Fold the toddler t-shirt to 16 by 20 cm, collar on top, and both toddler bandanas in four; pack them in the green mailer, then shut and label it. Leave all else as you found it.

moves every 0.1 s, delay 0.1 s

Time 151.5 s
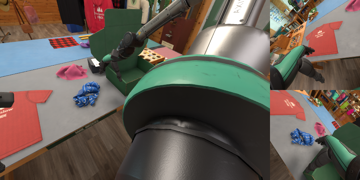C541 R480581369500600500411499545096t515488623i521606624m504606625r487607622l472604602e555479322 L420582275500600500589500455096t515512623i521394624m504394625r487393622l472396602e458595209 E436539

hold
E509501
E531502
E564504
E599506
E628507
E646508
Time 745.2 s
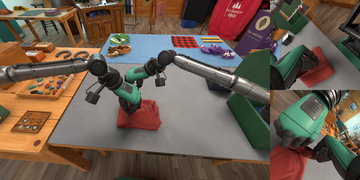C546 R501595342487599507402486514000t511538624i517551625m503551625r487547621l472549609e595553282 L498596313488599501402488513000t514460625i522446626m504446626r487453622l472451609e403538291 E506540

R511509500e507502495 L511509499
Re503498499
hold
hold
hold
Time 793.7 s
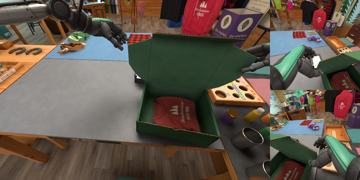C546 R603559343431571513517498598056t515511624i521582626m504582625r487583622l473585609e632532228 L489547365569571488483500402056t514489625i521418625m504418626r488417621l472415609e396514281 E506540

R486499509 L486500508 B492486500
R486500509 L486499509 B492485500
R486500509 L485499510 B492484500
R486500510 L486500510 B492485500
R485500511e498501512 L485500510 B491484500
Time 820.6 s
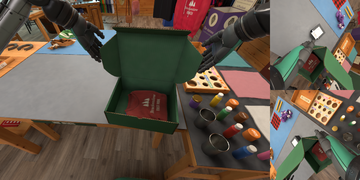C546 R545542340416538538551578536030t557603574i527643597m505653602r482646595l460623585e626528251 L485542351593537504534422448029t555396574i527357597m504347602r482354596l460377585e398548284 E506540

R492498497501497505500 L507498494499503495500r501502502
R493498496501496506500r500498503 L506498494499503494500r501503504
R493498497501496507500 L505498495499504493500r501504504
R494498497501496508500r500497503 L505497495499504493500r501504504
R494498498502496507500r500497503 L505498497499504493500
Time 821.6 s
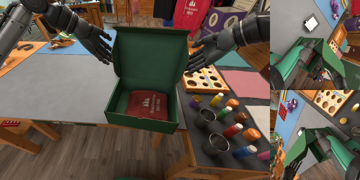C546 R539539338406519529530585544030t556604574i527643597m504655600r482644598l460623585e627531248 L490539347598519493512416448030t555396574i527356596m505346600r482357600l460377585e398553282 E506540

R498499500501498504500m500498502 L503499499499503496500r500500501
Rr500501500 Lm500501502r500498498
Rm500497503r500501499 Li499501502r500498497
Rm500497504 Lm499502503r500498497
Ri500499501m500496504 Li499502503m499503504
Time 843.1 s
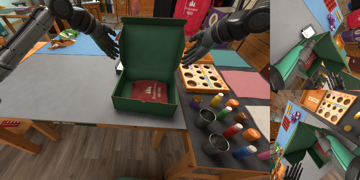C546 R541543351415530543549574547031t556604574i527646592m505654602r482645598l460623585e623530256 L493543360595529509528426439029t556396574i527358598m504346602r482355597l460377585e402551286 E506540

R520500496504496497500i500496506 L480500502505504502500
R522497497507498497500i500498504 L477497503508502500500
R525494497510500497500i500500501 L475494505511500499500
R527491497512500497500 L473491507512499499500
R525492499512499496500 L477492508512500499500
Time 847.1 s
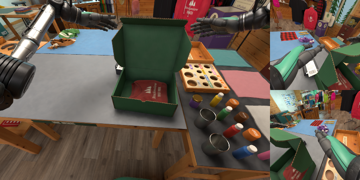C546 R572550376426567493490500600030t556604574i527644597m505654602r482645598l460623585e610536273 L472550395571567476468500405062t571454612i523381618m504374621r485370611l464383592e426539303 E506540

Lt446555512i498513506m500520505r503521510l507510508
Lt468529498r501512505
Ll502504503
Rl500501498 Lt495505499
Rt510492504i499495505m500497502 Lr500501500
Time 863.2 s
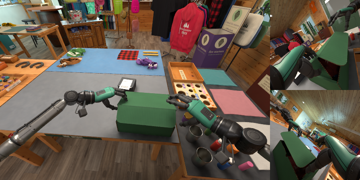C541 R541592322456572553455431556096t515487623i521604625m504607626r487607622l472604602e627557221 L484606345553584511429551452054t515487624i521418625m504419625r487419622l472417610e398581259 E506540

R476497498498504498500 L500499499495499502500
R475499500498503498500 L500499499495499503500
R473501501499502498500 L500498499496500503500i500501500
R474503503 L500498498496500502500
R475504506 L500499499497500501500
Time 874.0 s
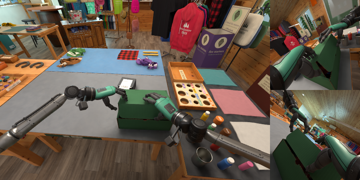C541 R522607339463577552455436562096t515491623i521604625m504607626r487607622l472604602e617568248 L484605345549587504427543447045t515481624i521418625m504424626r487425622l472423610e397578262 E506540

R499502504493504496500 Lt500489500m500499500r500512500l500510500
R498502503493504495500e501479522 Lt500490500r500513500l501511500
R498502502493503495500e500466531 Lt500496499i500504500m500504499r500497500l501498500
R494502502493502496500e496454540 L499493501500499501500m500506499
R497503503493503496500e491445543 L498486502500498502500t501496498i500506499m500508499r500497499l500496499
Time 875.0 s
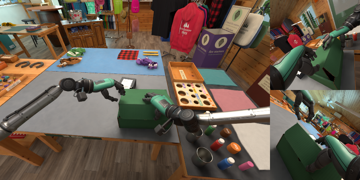C541 R523609341478589540456454577096t516492623i521604625m504607626r487607622l472604602e610531277 L483593347544590508429539441023t516468622i521427625m504433625r487431621l473430609e395573265 E506540

Re499499501 L504495509t499500502i500505501m500506501r500507501l500507500
Lt500496502i500510501m500506501r500511501l500510500
Lt500497501i500513500m500506500r500505500l500504500
Ri499502499 Lt500496500i500507500m500505500r500505499l500504500
Lt500497499i500504499m500502499
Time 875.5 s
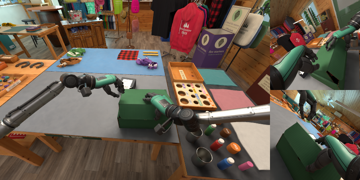C541 R523609341478589540456454578096t516492623i521604625m504607626r487607622l472604602e610530277 L484592350541591510431538439012t515467625i521439626m504441626r487440622l472438609e396573267 E506540

Ri500503499 Lt501483494i500508497m500505498r500502500
Lt500499500i500502500m500501500
Lt500497499i500502500m500501500
Ri500501500 Lt501492497i500505498m500503499
Ri500499500 Lt500504501i500500501m500499500
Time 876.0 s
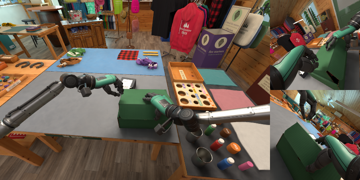C541 R523609341478589540456454578096t516492623i521607624m504607626r487607622l472604602e610530277 L484592350541591510431538439000t516456622i521445624m504445624r487442622l472440609e395573267 E506540

Rt498501500 Li500498501
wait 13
Rt499501500
hold
hold
hold
hold
hold
hold
hold
hold
hold
Rt500500501
hold
hold
Rt499501500
hold
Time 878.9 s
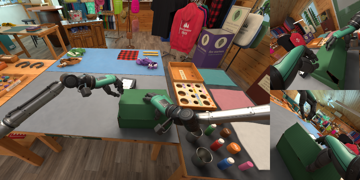C541 R522609341478589540456454578096t515492623i521606624m504607626r487607622l472604602e610530277 L484592350541591510431538439006t515464624i521443625m504443625r487442622l472440609e395573267 E506540

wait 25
Rt498501500
hold
hold
hold
Rt499502501
hold
hold
Rt499500500
hold
hold
hold
hold
hold
hold
hold
hold
hold
hold
hold
hold
hold
hold
hold
hold
hold
hold
hold
Rt500501500
hold
hold
hold
hold
Rt499500500
hold
hold
hold
hold
hold
hold
hold
hold
hold
hold
hold
hold
hold
hold
hold
hold
hold
hold
hold
hold
hold
hold
hold
hold
Rt499501500
hold
hold
hold
hold
hold
hold
hold
hold
hold
hold
hold
hold
hold
hold
hold
hold
hold
hold
L505499506500498501500
L510500512501496501500
L515500517501495502500
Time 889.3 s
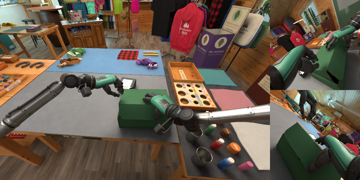C541 R523609341478589540456454577096t515492623i521606624m504607626r487607622l472604602e610530277 L485592351541591510431538438006t515464624i521443625m504443625r487442622l472440609e397574269 E506540

L517501519501494502500
L519500522501493503500
L520501524502492503500
L522502525502492503500
L523503526502491504500
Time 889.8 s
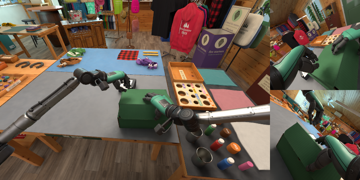C541 R522609341478589540456454578096t516492623i521606624m504607626r487607622l472604602e610530277 L494593362535592516437536431006t515464624i521443625m504443625r487442622l472440609e408577278 E506540

Rt499500500 L524503528502491504500
L524504529503491504500
L525506530503491503500
L526506531502492503500
L527509534501494502500
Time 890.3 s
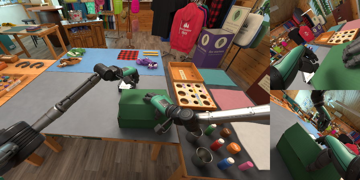C541 R522609341478589540456454578096t515492623i521606624m504607626r487607622l472604602e610530277 L506595377526594524446535424006t515464624i521443625m504443625r487442622l472440609e425578288 E506540

L529512537502495502500
L529516537502495502500
L529518536502495502500
L526520534502495502500
L524522530502495502500
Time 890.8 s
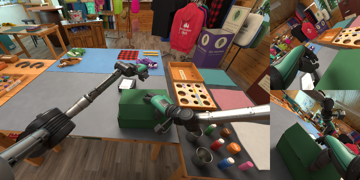C541 R522609341478589540456454578096t515492623i521606624m504607626r487607622l472604602e610530277 L520603395521594527451534420006t515464624i521443625m504443625r487442622l472440609e448572297 E506540

L519523523501495502500
L514523517501496501500
L508523510502497501500
L504524504502497501500e515491501
L501526501e511493501
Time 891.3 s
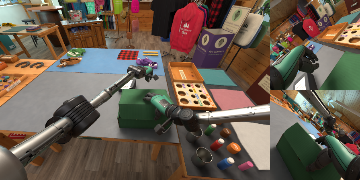C541 R522609341478589540456454578096t516492623i521606624m504607626r487607622l472604602e610530277 L527614404517594530455534417006t515464624i521443625m504443625r487442622l472440609e463565299 E506540

L499525501500499500500e514491501
R500500500 L500525499e520491499
L500520500e528485498
L500512499e516492498
L499504498e495504500
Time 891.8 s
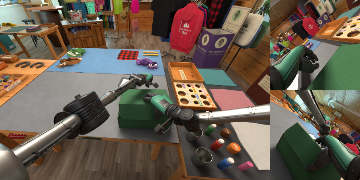C541 R522609341478589540456454577096t516492623i521606624m504607626r487607622l472604602e610530277 L527625404516594530456534417006t515464624i521443625m504443625r487442622l472440609e473560299 E506540

L499500496
L499501495
R499500500500499500500 L499500494
R500500500499498500500e497494502 L500500493e482507501
R500501500499497499500t500501500 L500500493e483506501
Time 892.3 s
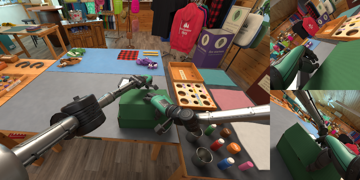C541 R522609341477589539455455577096t515492623i521606624m504607626r487607622l472604602e610530277 L527626401516594530456534417005t515463624i521443625m504443625r487442622l472440609e464565299 E506540

R498501500499496499500 L500500493
R498501500498495499500 L500501492
R498501500498495499500 L500500492t501504501
R498501500498495498500 L500500492
R498501499499495498500 L500500492t501505502
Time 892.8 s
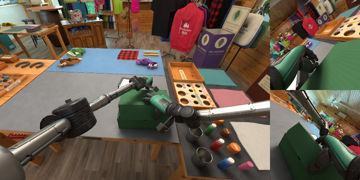C541 R522610341476591535449458575096t517491623i521607623m504607626r487607622l472604602e609527278 L527626398516594530456534417003t514460623i521443625m504443625r487442622l472440609e458568299 E506540

R498501500499494499500t497502500 L499501492t501506502
R498502500498494499500i501498501 L499502492t502507502
R498502500498495499500t496502500 L500502493t502508502
R498501500498495498500i501497501 L500502494t502509502
Rt495503501i501496501 L500502494t502510502
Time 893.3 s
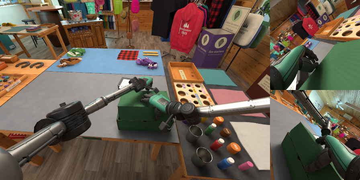C541 R521610340475592530442461572096t517490623i521607623m504607626r487607622l472604602e608526278 L527625395516594530456534417002t514460624i521443625m504443625r487442622l472440609e454570298 E506540

R499501501499497499500i501496501 L500503495
Ri500496502 L500503496t503510502
Rt495503500i500495502
R500500501500499499500t495503500i500493502 Lt503511502
Rt495503500
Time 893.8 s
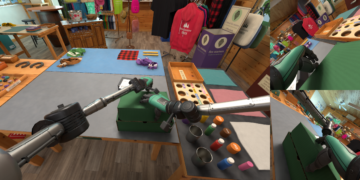C541 R520611340475592529440462570096t516489623i521604625m504607626r487607622l472604602e608526278 L527625394516594530456534417004t514461624i521443625m504443625r487442622l472440609e453571298 E506540

Rt495503500i500494501 Lt503512502
R500501501i500494501 Lt503511503
Ri500493502 Lt503511503
Rt495503500i499492502 Lt503511502
Ri499491502
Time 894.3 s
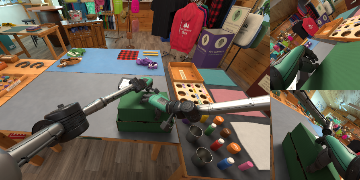C541 R520611340475592529439462570096t515490623i521602625m504607626r487607622l472604602e608526279 L527625394516594530456534417006t515464625i521443625m504443625r487442622l472440609e453571298 E506540

hold
Rt496504501i499491502
Rt497504501i499491502
hold
hold
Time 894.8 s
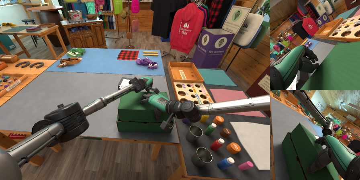C541 R520610340475592529439462570096t514489622i521598626m504607626r487607622l472604602e608526279 L527625394516594530456534417007t515464624i521443625m504443625r487442622l472440609e453571298 E506540

Rt497504500
Lt502509502
Rt498504500
hold
hold
hold
Lt502508501
hold
Lt502507501
Ri499494501
hold
hold
Ri499494501
hold
hold
hold
Lt501507501
hold
hold
Lt501508502
hold
hold
Ri500494501
hold
hold
hold
hold
hold
Lt502507501
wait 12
Lt501507502
hold
hold
Lt502507502
hold
hold
Lt502506501
hold
Lt502506500
hold
hold
hold
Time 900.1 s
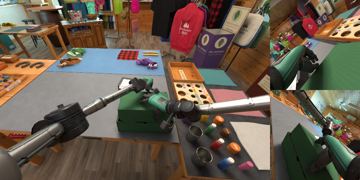C541 R520611340475593529439462570096t515490622i521597626m504607626r487607622l472604602e608525279 L527625394516594530456534417006t515464624i521443625m504443625r487442622l472440609e453571298 E506540

hold
hold
hold
hold
Lt502508502
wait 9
R500501502
R500501503
R501501505 L500505498
R501501505i500494501
R500501506
R500501506i500494501
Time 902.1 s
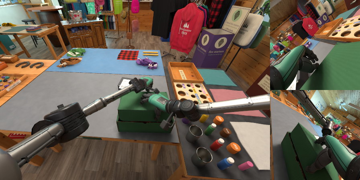C541 R520611341475593528439462570096t516490622i521596626m504607626r487607622l472604602e607526279 L527625394516594530456534417005t515463624i521443625m504443625r487442622l472440609e453571298 E506540

R501502506i499496501 L500505498
R501502505 Lt503509502
R500501504
Ri499498500
Lt504509502
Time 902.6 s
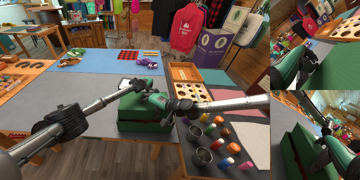C541 R520611343475593528439462570096t516490622i521594627m504607626r487607622l472604602e607526280 L527625394516594530456534417005t514463624i521443625m504443625r487442622l472440609e452571298 E506540

Ri500499500 Lt504510502
hold
Ri500498501
hold
Ri499500500 Lt504511502
Ri500501499
Ri500502499
Lt505511502
Ri500501500
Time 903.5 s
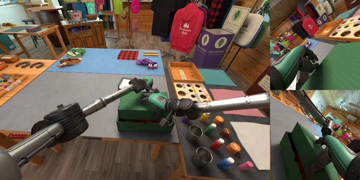C541 R520611343475593528439463570096t516490622i520597626m504607626r487607622l472604602e607526280 L527625394516594530456534417005t515463624i521443625m504443625r487442622l472440609e452571298 E506540

hold
R500500502i501501500 Lt504511502
Ri501506499 L500505498t504512502
Ri501508498
hold
hold
hold
Ri500503499
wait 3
